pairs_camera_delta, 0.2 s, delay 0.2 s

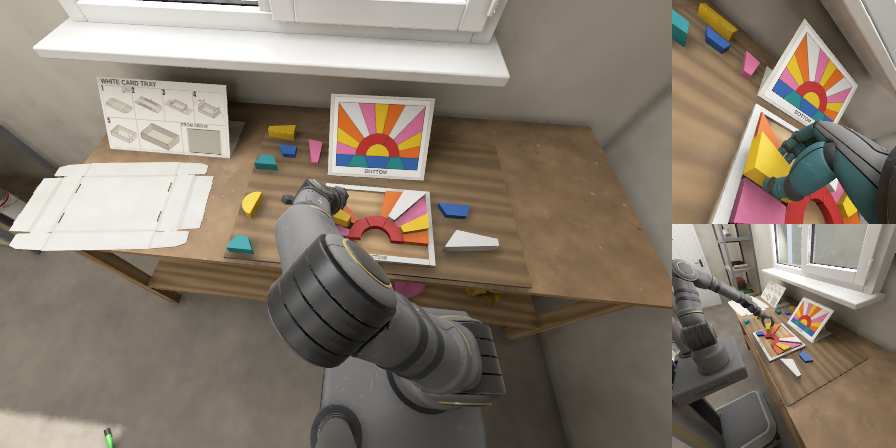R -4 -34 742, -1 51 86, 50 -74 45, 29, tips 13 17 105, 17 59 105, 3 58 105. Base. Camera 691, 0 -51 -86

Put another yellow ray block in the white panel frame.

position x=+3 y=+4 z=+6 rotation rx=-0.1 ry=+0.4 rz=+1.3 grip=-14 thumb thumb_x=+1 thumb_y=+13 thumb_z=-3 index index_x=+0 index_y=-9 index_z=-2 middle middle_x=+0 middle_y=-3 middle_z=-1 | base forward=+0 left=+0 turn_left=+0.0
